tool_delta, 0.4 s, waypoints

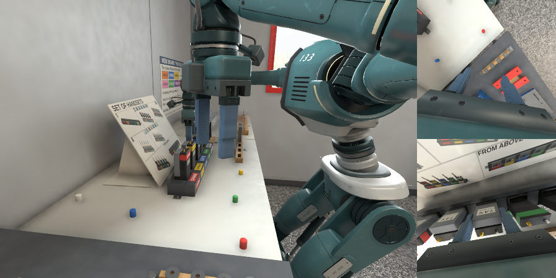R -65 231 858, 0 100 0, 13 0 99, 55. L 9 94 334, 0 100 0, 44 0 -90, 67. Base. Camera 346, 0 26 97, 100 -2 0

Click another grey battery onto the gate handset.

R500500502500500500490 L500500500 B500500500
